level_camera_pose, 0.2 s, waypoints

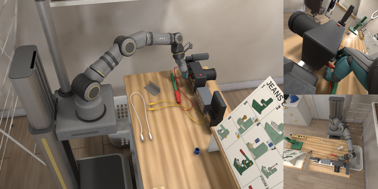R 239 975 1126, 21 97 11, 11 9 -99, 11, tips 14 22 91, 14 56 92, 6 36 61. Base. Camera 1030, 0 70 71, 100 0 0
R560744531521597511511509401011t500500500i500500500m500500500 B500500500

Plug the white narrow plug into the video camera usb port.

R555738531521597511511509401011
